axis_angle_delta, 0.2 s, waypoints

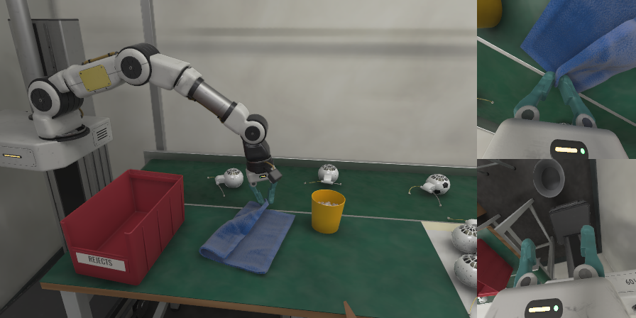R 397 67 181, 0 0 -100, 0 -100 0, 72. L 44 751 49, 2 18 -98, 34 -93 -17, 5. Camera 784 863 490, -89 -22 -40, -24 97 0

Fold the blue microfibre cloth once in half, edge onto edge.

right position: 0.0 0.0 0.0
left position: -0.2 0.6 -1.7; rotation: 0.15 0.32 0.93 2.1; gripper: 0.7
